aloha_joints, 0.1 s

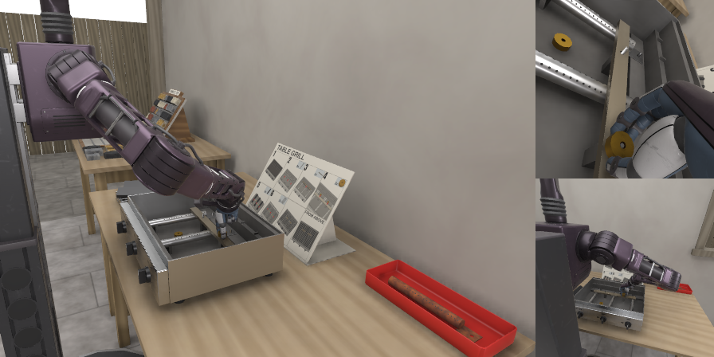R joints 33 61 -67 102 85 -38 -44, 387 -186 63, -1 0 -100, 35 94 0, 18, tips 10 24 104, 21 53 105, 5 55 104, -8 34 50, -17 34 45. Torso joints 782. Base. Camera 4 -1068 537, 49 82 -31, 86 -51 3
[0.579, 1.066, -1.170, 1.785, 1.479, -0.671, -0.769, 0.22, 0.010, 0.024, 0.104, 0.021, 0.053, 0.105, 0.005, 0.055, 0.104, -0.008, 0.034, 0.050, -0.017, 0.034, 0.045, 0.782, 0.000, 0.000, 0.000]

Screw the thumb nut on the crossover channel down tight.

[0.457, 1.092, -1.102, 1.906, 0.992, -0.576, -0.089, 0.04, 0.016, 0.050, 0.093, 0.018, 0.041, 0.101, 0.004, 0.044, 0.100, -0.008, 0.034, 0.049, -0.017, 0.034, 0.044, 0.782, 0.000, 0.000, 0.000]
